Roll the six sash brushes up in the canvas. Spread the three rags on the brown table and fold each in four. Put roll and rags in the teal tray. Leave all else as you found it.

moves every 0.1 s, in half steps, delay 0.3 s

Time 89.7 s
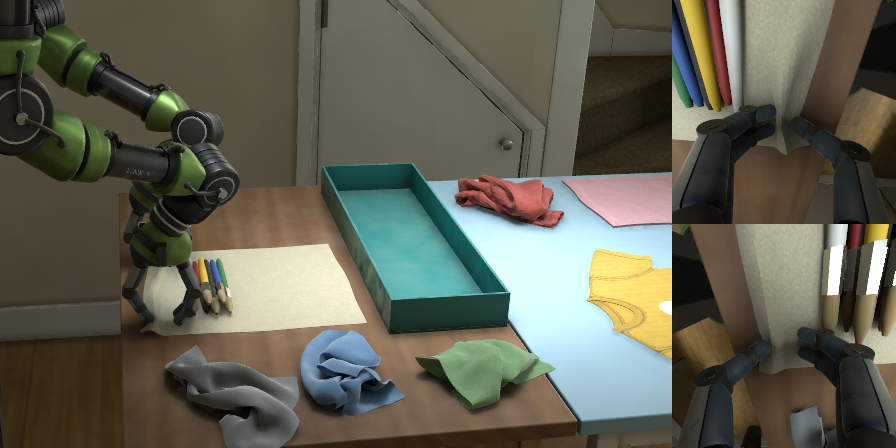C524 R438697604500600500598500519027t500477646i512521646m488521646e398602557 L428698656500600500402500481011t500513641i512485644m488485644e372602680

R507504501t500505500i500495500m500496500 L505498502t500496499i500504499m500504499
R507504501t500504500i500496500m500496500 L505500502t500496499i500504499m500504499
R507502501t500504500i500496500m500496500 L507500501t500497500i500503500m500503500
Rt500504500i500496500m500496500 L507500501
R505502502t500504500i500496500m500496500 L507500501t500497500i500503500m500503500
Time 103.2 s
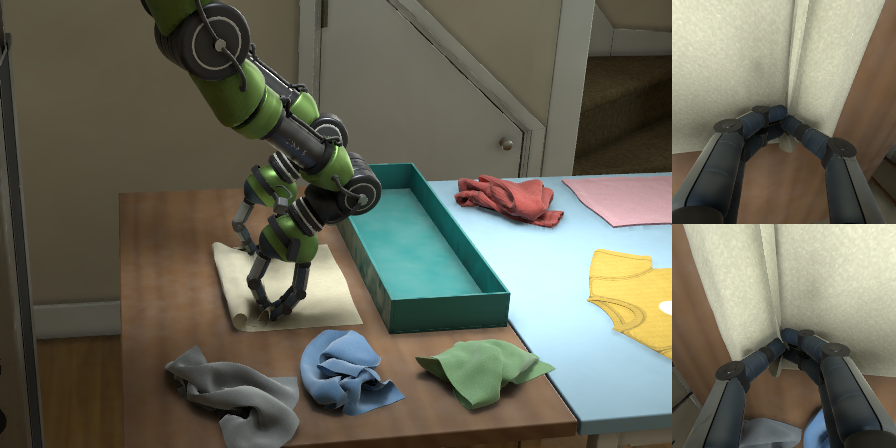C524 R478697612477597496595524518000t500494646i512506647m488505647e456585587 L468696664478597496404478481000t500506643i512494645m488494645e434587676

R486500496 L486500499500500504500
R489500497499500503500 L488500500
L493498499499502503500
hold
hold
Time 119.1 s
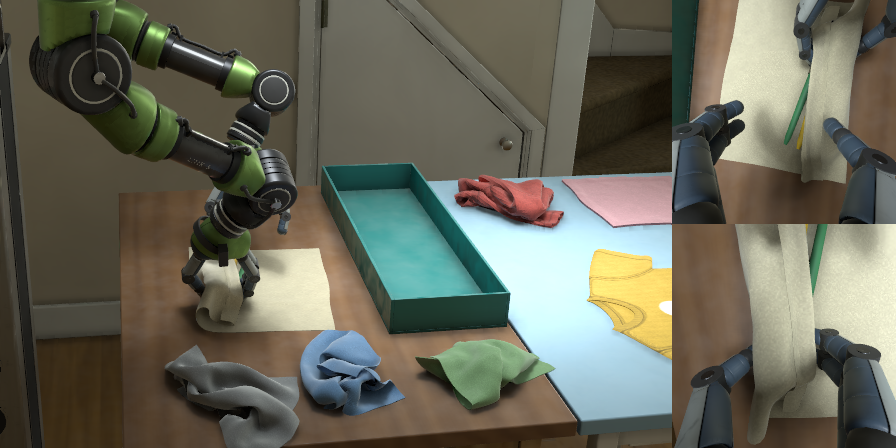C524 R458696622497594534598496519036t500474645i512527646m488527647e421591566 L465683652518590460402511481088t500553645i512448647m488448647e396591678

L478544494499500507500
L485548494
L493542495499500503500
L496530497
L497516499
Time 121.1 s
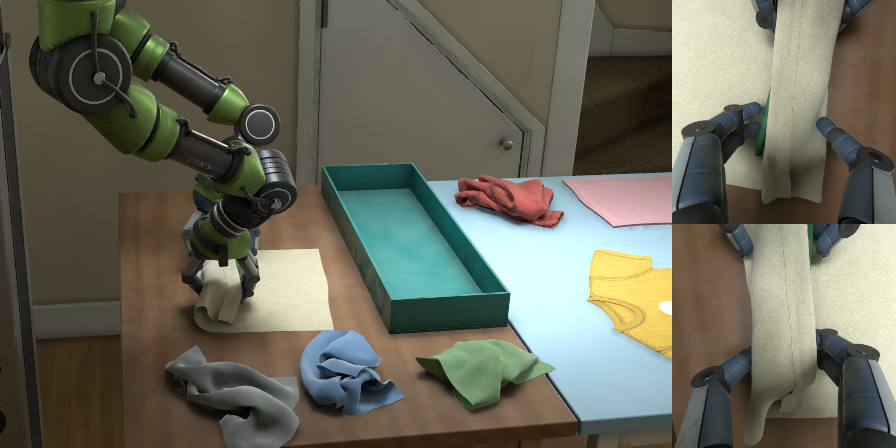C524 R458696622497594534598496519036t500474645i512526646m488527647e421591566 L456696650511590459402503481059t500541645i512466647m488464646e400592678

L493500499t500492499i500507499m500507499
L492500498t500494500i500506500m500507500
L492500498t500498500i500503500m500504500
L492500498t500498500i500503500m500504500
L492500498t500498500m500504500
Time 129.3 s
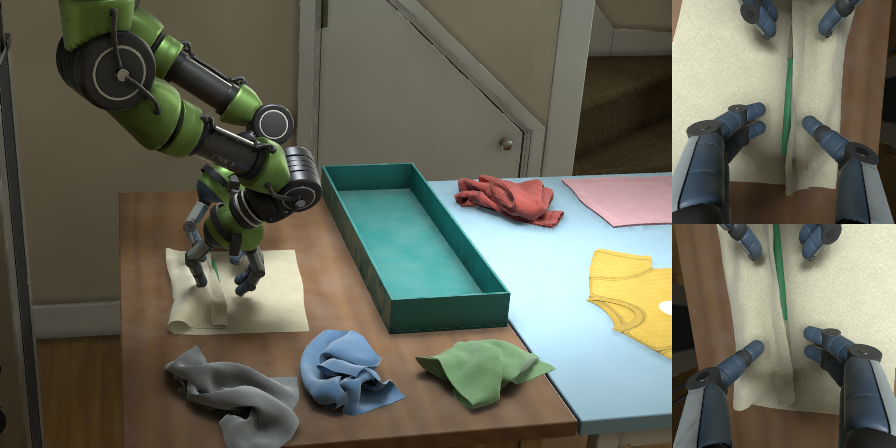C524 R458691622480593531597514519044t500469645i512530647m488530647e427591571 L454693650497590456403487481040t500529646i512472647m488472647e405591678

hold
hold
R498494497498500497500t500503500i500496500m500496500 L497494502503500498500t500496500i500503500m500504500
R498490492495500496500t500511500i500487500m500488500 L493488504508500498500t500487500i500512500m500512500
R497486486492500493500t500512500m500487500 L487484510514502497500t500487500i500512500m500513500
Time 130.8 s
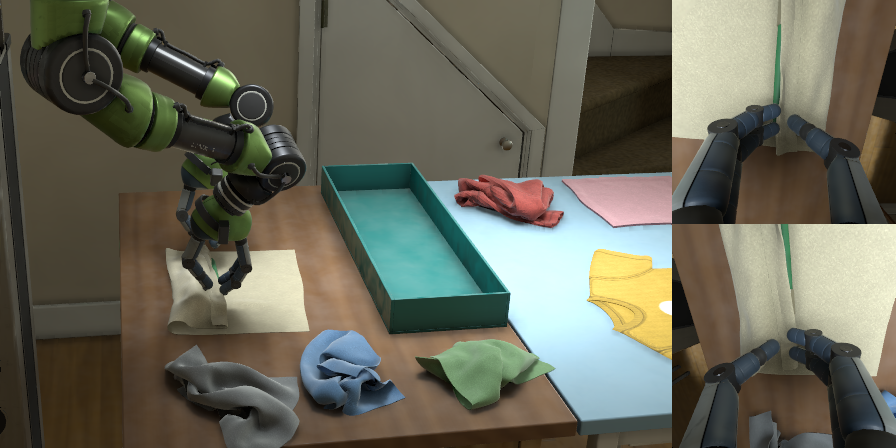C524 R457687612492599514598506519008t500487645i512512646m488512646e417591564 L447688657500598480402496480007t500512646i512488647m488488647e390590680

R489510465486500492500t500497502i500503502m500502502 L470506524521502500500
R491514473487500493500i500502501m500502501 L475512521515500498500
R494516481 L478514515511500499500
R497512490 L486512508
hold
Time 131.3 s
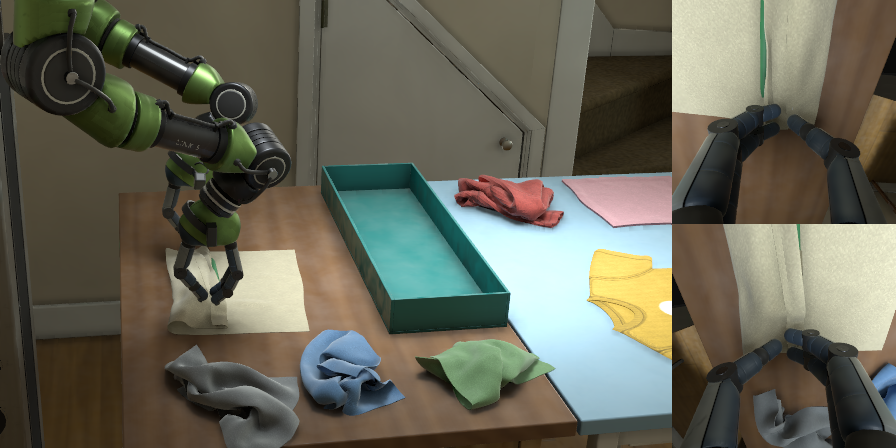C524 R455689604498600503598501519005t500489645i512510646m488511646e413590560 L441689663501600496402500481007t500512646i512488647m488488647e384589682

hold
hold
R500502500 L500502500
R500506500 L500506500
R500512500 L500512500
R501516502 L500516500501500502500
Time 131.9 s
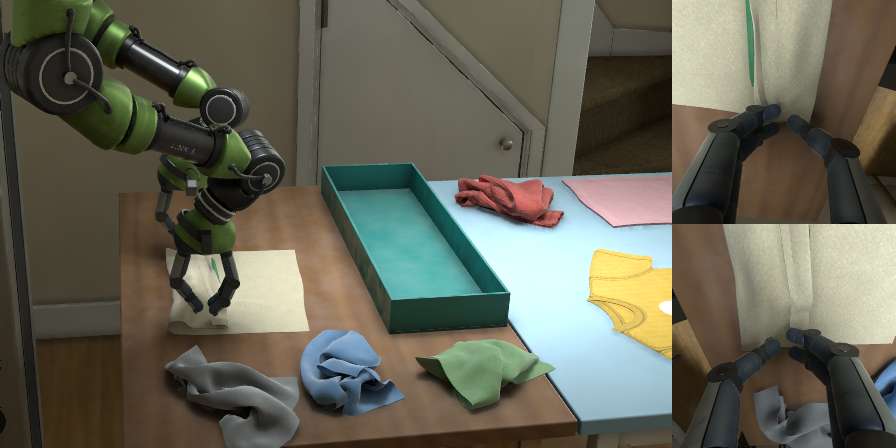C524 R454691602500600500598500519007t500488645i512511647m488512647e413590560 L439691664501600500402501481007t500512646i512488647m488488647e384589682

R501520502 L500518500
R500520500 L500518500
R502520499 L499520498
R502518499 L499520498
R500516500499500498500 L499516498
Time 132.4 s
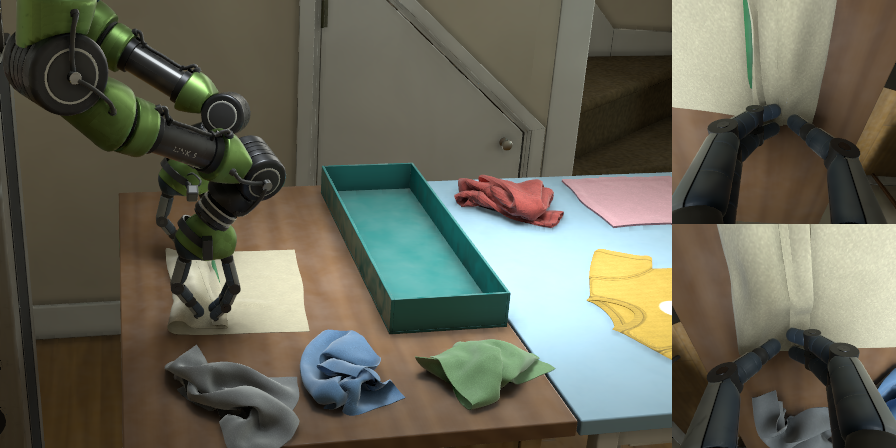C524 R455694602500600500598500519007t500488645i512511647m488512647e415591562 L439694665501600500402501480007t500512646i512488647m488488647e386589682

R500512500 L498512501
hold
Lt500500499
Ri500501500 Lt500501499m500499500
L498504501499500503500
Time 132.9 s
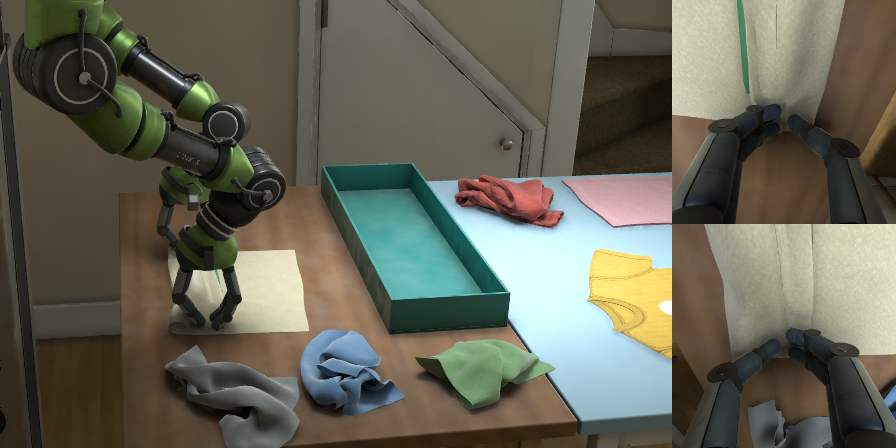C524 R455697602500600500598500519006t500488645i512511646m488511646e417591563 L439697664501600500402501481006t500512646i512489647m488489647e388590682

Lt500501500
Ri500502501
L497504499500500500500
Rt500494500i500507501m500505500 Lt500505501i500494501m500493501
R502504499t500484500i500517500m500515500 L500504500t500514500i500483500m500482500
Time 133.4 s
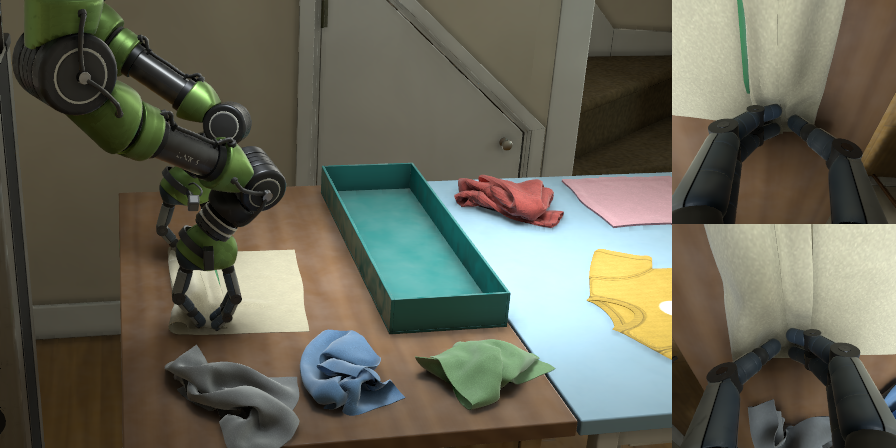C524 R455697602500600500598500519006t500488645i512511646m488511646e417591563 L439697664500600500402500481006t500513645i512489646m488489646e389590681

R504504500t500472500i500528500m500527500 L503504501t500525500i500472500m500471500
R507504501t500464499i500538499m500536499 L506504503t500535498i500462498m500461498
R505504502t500467498i500534498m500532498 L506502503t500535497i500463496m500463497
R507504501t500475497i500527497m500524497 L506504503t500528496i500471495m500471496
R508502502t500489498 L508502502t500505500i500482496m500483497
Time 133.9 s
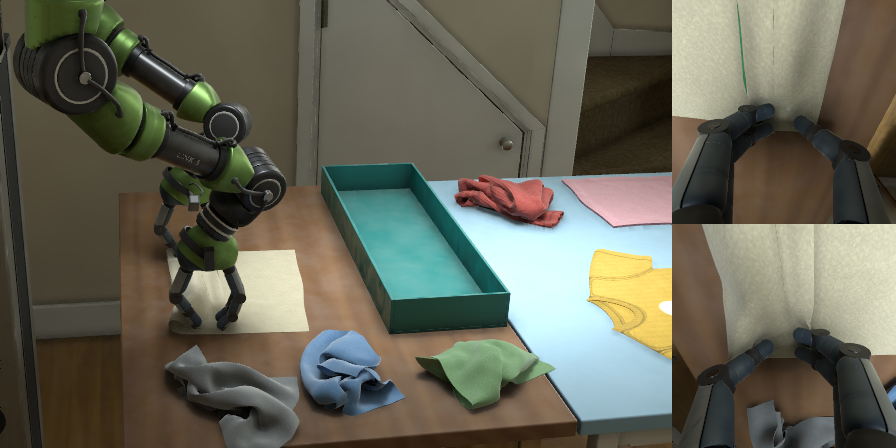C524 R456697602500600500598500519039t500472645i512527646m488528646e417591564 L440697664500600500402500481040t500529645i512472646m488472646e389590681

R508500502t500505501i500496501m500498501 L508500502t500492502i500505502m500501501
R507500501t500516503i500485503m500487503 L507498501t500488503i500514504m500514504
R505500502t500519502i500481503m500483502 L507498501i500515504m500516504
R504500500m500486501 L507500501i500510502m500512502
R505502502t500510500i500491500m500490500 L505502502i500506502m500509502
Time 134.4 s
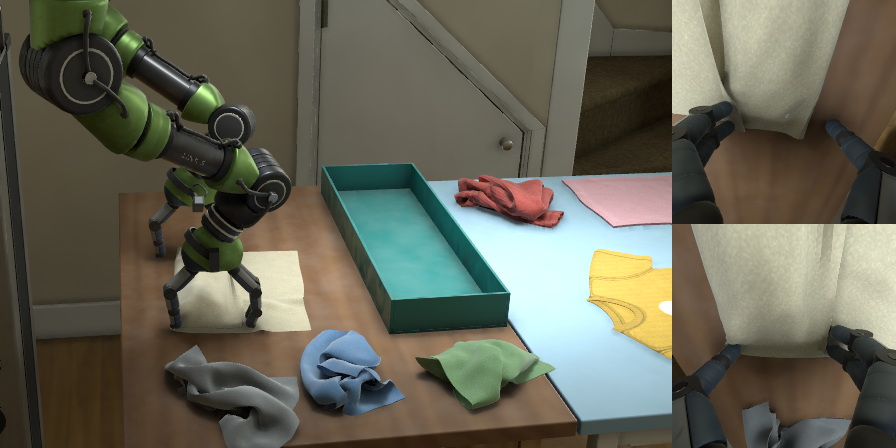C524 R458698603500600500598500519089t500447643i512553644m488553645e419591565 L442698665500600500402500481091t500551644i512443643m488441643e391590681

R507504501t500507500i500492500m500492500 L505502502i500505501m500508501
R507504501 L505502502m500507501
R507502501i500495500 L505504502
R507504501m500497500 L505504502m500505500
R507504501 L505504502
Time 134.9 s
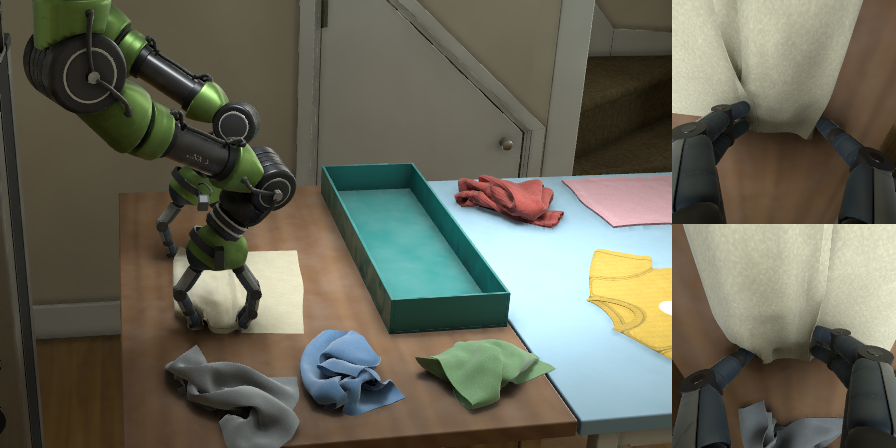C524 R459697603500600500598500519056t500464645i512537646m488537646e420591566 L443697665501600500402501481073t500545645i512456647m488454647e392590680

R507504501500500500500 L505502502i500499500m500502500
R507502501 L505502502i500497501m500501501
R508502502 L507502501m500499501
R508504502m500501501 L508504502i500496501m500498501
L508504502i500496500m500497500
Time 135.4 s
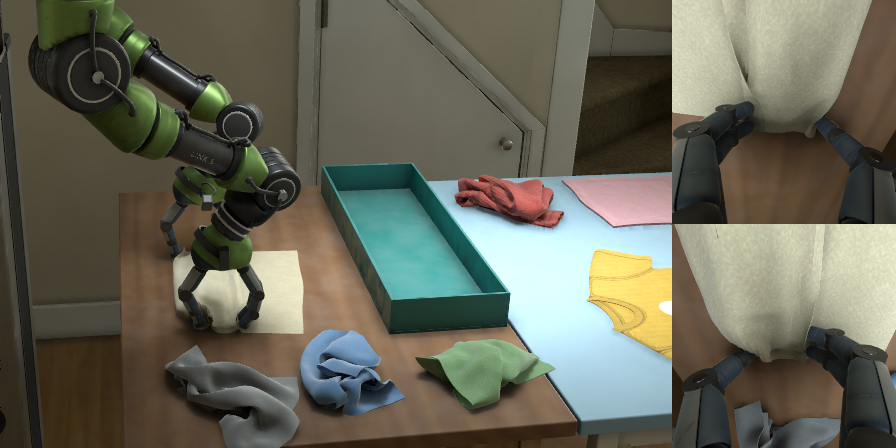C524 R461697603500600500598500519049t500466645i512532646m488531646e421591567 L445697666501600500402501481069t500545645i512460647m488460646e393591680

L508504502i500496500m500496500
R502502499 Li500495500m500495500
hold
Lm500496500
Li500496500m500496500
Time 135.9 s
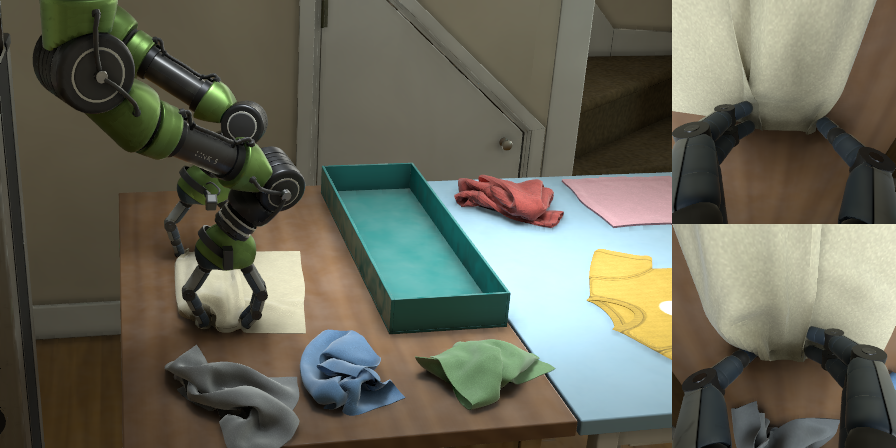C524 R462697603500600500598500519048t500466645i512532646m488530646e422591567 L447697666501600500402501481070t500545645i512458647m488459647e395591680

Lm500496501
hold
hold
hold
L500502500499500503500m500498500
Li500499500
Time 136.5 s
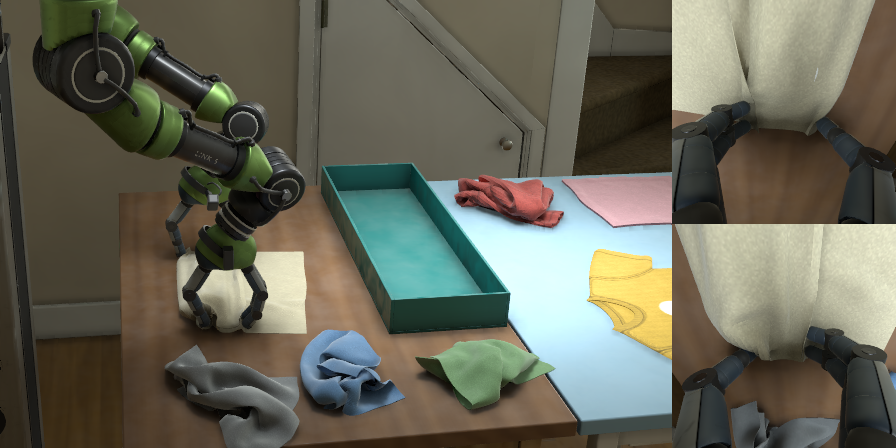C524 R462697603500600500598500519048t500466645i512532646m488530646e422591567 L447697666501600500402501481073t500545645i512455647m488455647e395591680

Li500501500m500499500
Li500502500
hold
Li500502500
hold
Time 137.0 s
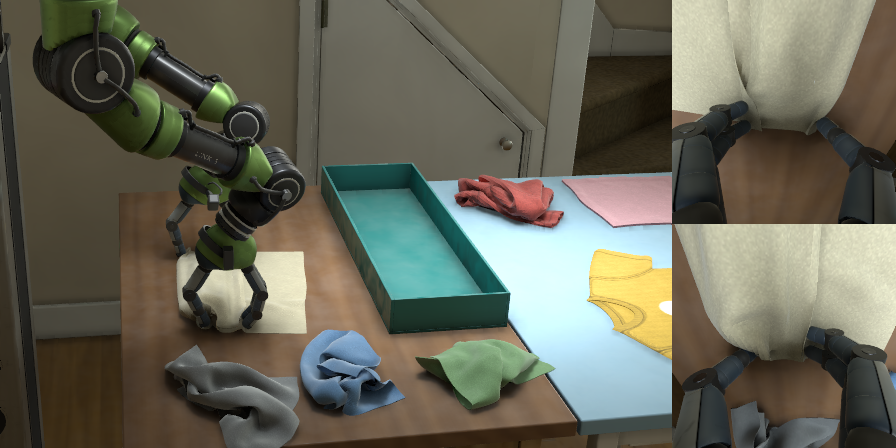C524 R462697603500600500598500519048t500466645i512532646m488530646e422591567 L447697666501600500402501481074t500545645i512454647m488456646e395591680

hold
R500498500t500500501 L500498500
R500492500 L504494500500500500500
R500486500i500501500m500502500 L509486500m500499501
R500478500i500501501 L512480500
R500476500m500501500 L513476499501500497500m500501500
R501474502 L512476500
R502474503 L511476499
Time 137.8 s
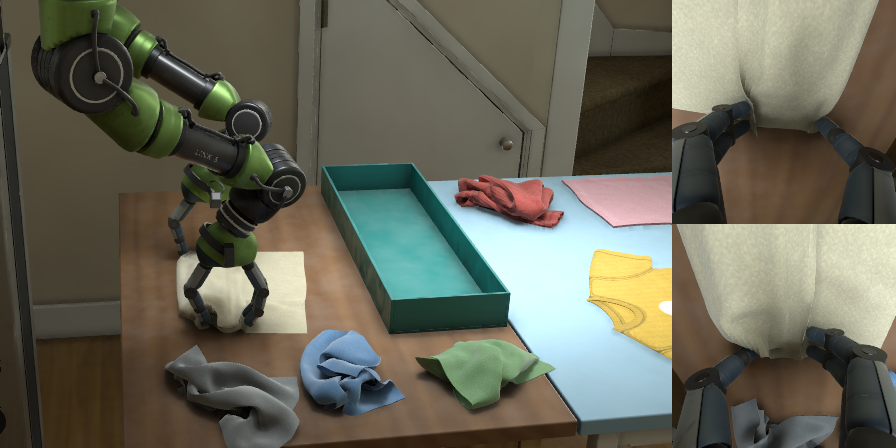C524 R462695604500600500598500519049t500466646i512533646m488532646e421591566 L449695666501600500402501481073t500545645i512456647m488454647e395591680

R505476504 L511476499
R505476504 L508474498
R506478506 L508474498
R505480504 L505478497
R502486503 L503484498
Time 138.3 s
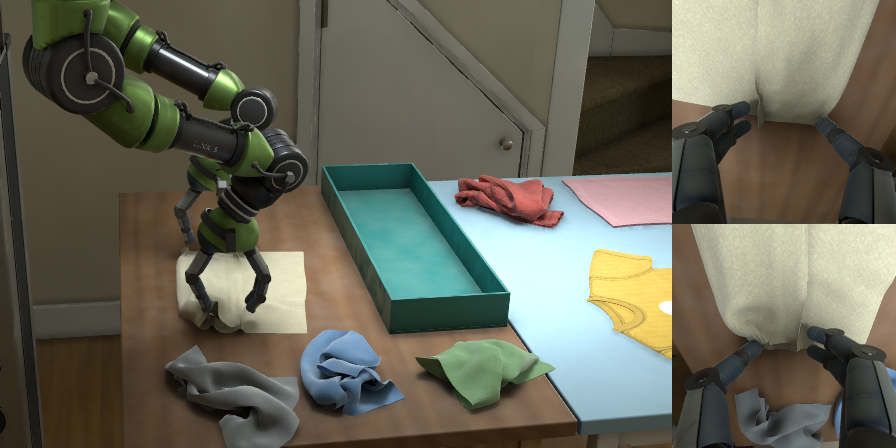C524 R463690604500600500598500519050t500466646i512533647m488533647e419591565 L452690666502600500402502481073t500545645i512456647m488456647e394591680

R501492502
hold
hold
hold
R505500502t500506500i500495500m500495500 L508498498t500495500i500505500m500505500
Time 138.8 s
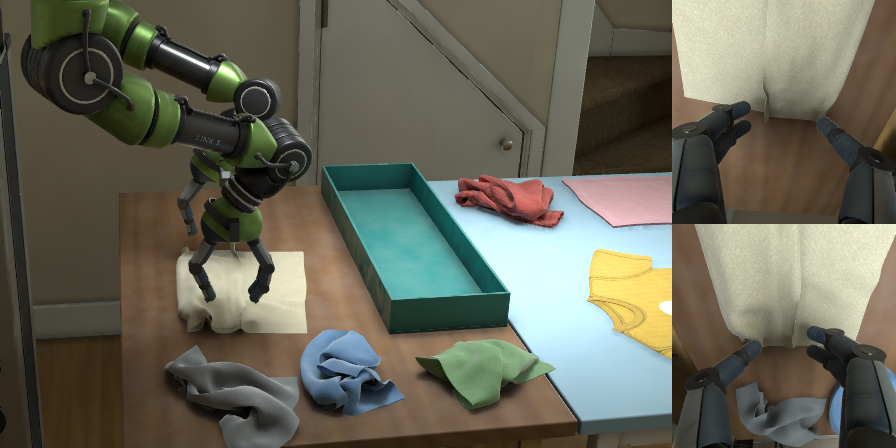C524 R464687605500600500598500519050t500466646i512533647m488533647e419591565 L453687666502600500402502481073t500545645i512456647m488456647e393591680

R514498504500502500500 L520498498500502500500t500488500i500512500m500512500
R524498505501504497500t500506500i500494500m500495500 L533498497t500488500i500512500m500512500
R532498507501504497500t500504500i500494500m500495500 L542498497501504497500t500488500i500512500m500512500
R536500507501504497500t500502499i500498499m500499500 L548498496501504497500t500495500i500504500m500504500
R537500509500506500500t500506498i500496499m500496499 L550498495501506497500t500496499i500503499m500504499
R537502509500506500500t500502500i500498500m500499500 L550500495t500497500i500504500m500504500
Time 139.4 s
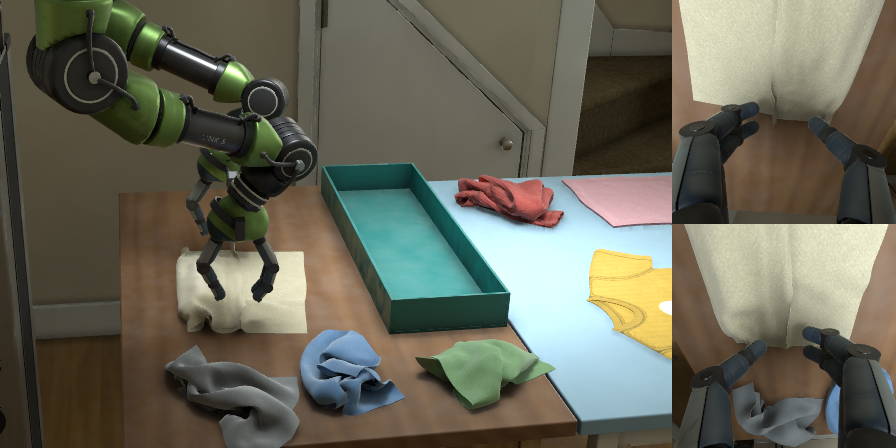C524 R468687606501600500599499517037t500473646i512527647m488527647e421591567 L458686665502600500402502482048t500533645i512468647m488468647e398591679

R535502510500506500500t500504499i500496499m500497499 L550500495500506500500t500496500i500505500m500505500
R536504507t500498501i500500501m500499501 L550502495t500496501m500505500
R536504507500504500500i500501500 L550502495500506500500t500498500i500501500m500502500
R536506507500506500500 L548504496500506500500t500495499i500504499m500505499
R534510508 L548508496t500498500i500501500m500502500
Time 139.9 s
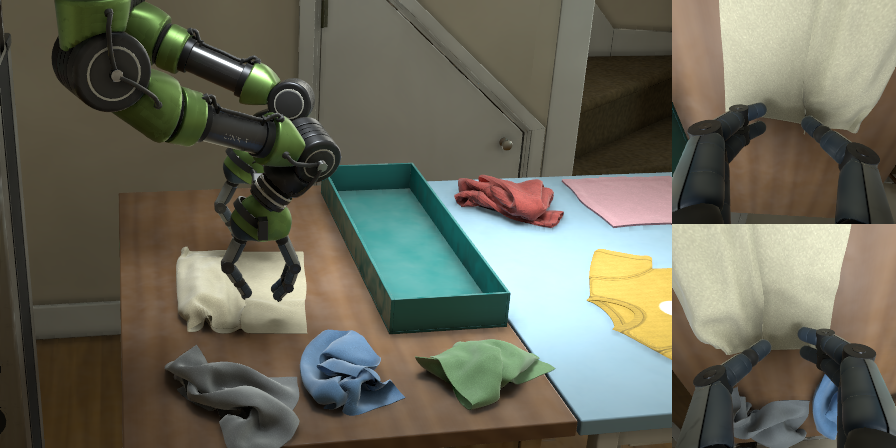C524 R477687608501600501599499513029t500477645i512523646m488524646e428591571 L469687664502600500401503486035t500527645i512474647m488474647e409591678

R533514509500506500500 L548514496501504502500t500496499i500504499m500504499
R529518507 L544518496501504502500t500501500i500500501m500499500
R521520504 L533520497
R513518502500502500500 L520520498t500502501
R503510501 L506512499500502500500
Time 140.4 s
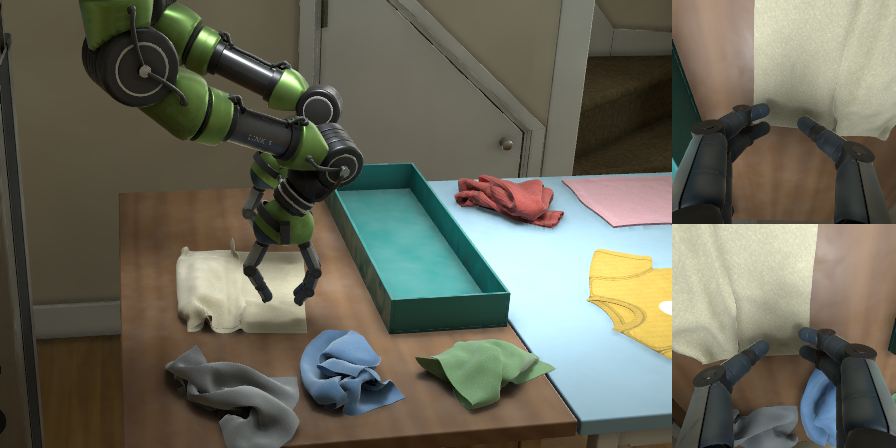C524 R485690610500600500600500509032t500475646i512524646m488524647e436591576 L480689663502600501401502490028t500523645i512477646m488478646e423590675

hold
R497500499500500500500
hold
hold
L500500500
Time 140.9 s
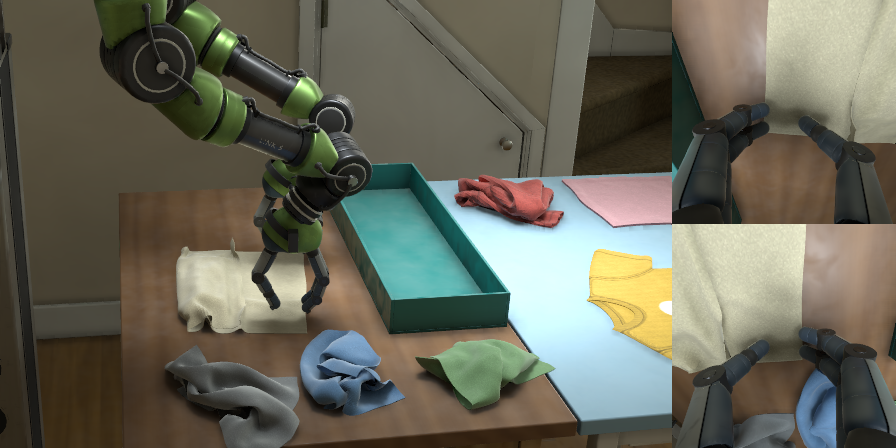C524 R486693610500600500600500508032t500475646i512524646m488524647e439590577 L483692663501600501400501491031t500525646i512476647m488477646e428588675

hold
R498500501 L500502500
R496504500 L497504499
R496508500 L497508499
R496514500 L497514499
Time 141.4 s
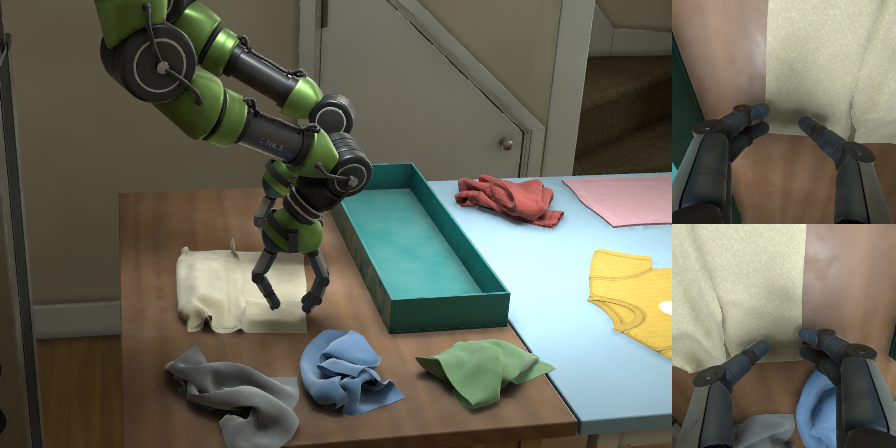C524 R486693610500600500600500508032t500475646i512524646m488524647e440590577 L483692663501600501400501491031t500525646i512476647m488477646e429588675

R496516500 L498518501498500501500
R496518500 L498518501
R496516500 L500516500
R497514499 L497514499501500502500
R497510499
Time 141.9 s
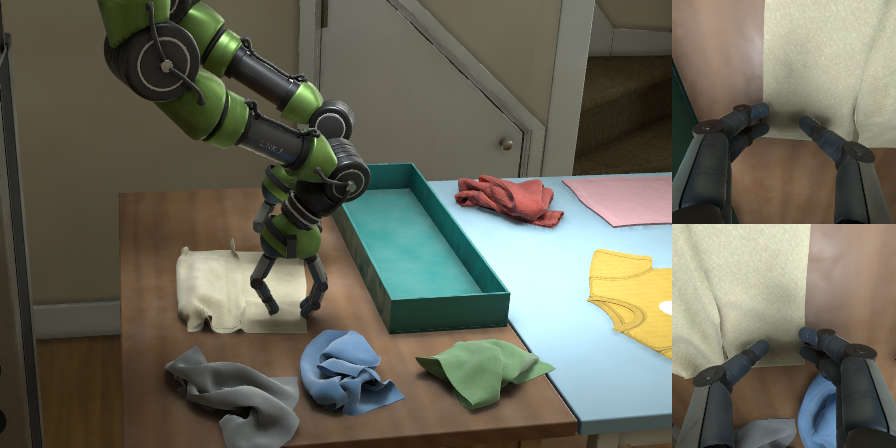C524 R486696610500600500600500508032t500475646i512524646m488524647e441590578 L483695663501600500400501491031t500525646i512476647m488477646e432587674

hold
Rm500501500
Li500500499
L500502500
hold
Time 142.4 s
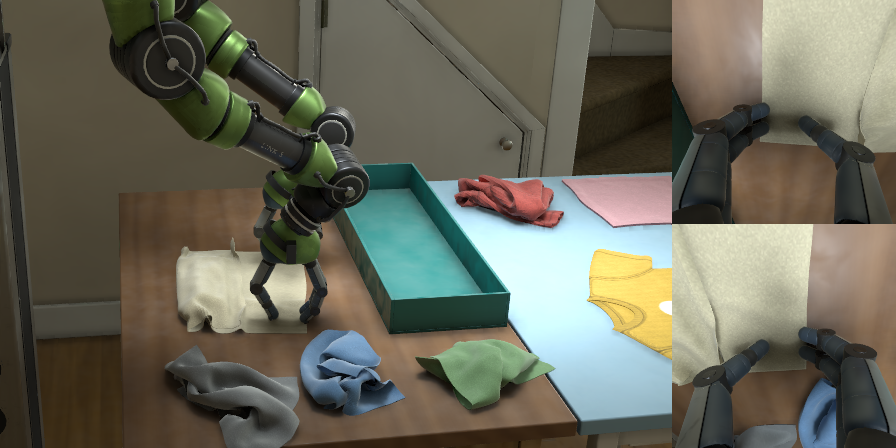C524 R486697610500600500600500508032t500475645i512524646m488524646e442589579 L483697663500600500400500491031t500525646i512476647m488477646e434586674

L500500500
Ri500500501
Rt500499500 Li500500501
hold
R496504500t500505500i500495500m500496500 L497500499t500495500i500504500m500504500
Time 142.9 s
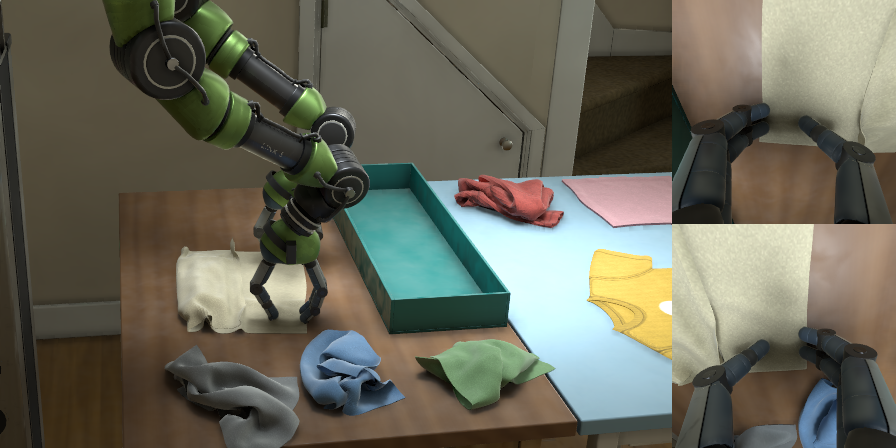C524 R486697610500600500600500508032t500475645i512524646m488524646e443589579 L483697663500600500400500491031t500525646i512476646m488477646e435586674

R493504499 L496500500i500505500
R490504499i500495500m500496500 L493500499t500495500m500504500
R490504499t500505500i500496500m500496500 L491500500t500495500i500504500m500504500
R490504499t500505500i500496500m500496500 L490500499t500495500i500504500m500504500
R490504499i500496500m500496500 L490500499t500495500i500504500m500504500
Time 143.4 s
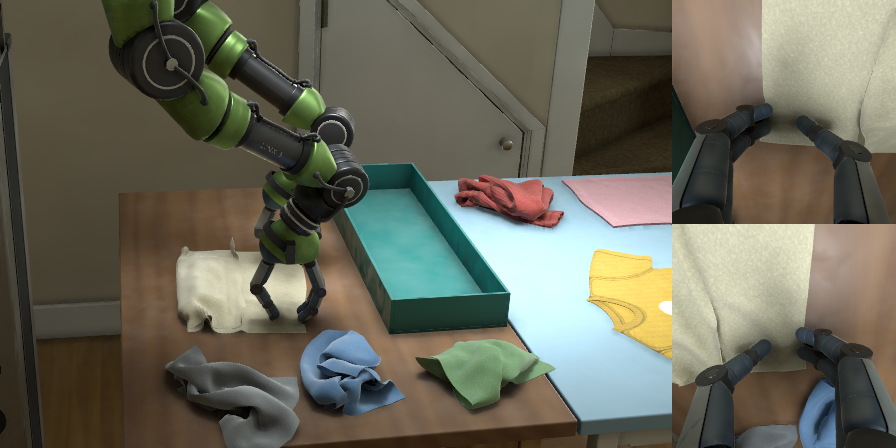C524 R485697610500600501600500508024t500479645i512520646m488520646e442589579 L483697663500600500400500491023t500520646i512481646m488480646e434587674

R490504499t500504500i500496500m500496500 L493500499t500495500i500504500m500504500
R490504499t500504500i500496500 L493500499t500495500i500504500m500504500
R490502499t500504501i500496501m500497501 L493500499t500495500i500504500m500504500
R490502499t500504501i500496501m500497501 L490500499t500495500i500504500m500504500
R490504499t500504500i500496500m500496500 L490500499t500495500i500504500m500504500
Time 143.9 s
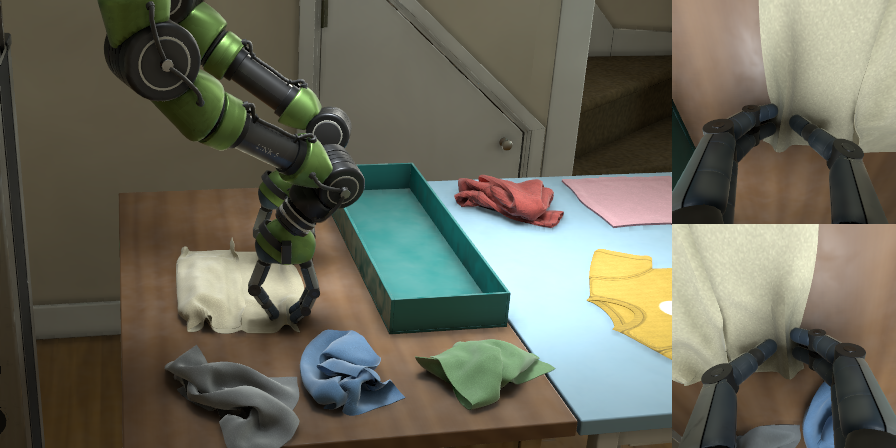C524 R484697610500600500600500508014t500484645i512515646m488515646e441590578 L481697663500600500400500491011t500514646i512486646m488485646e432587674

R490504499t500505500i500495500m500495500 L490500499t500495500i500504500m500504500
R492504498t500505500i500495500m500495500 Lt500495500i500504500m500504500
Rt500505500i500496500m500496500 Lt500495500i500504500m500504500
Rt500505500i500495500m500496500 Lt500495500i500505500m500505500
Rt500505500i500495500m500495500 Li500506500m500505500
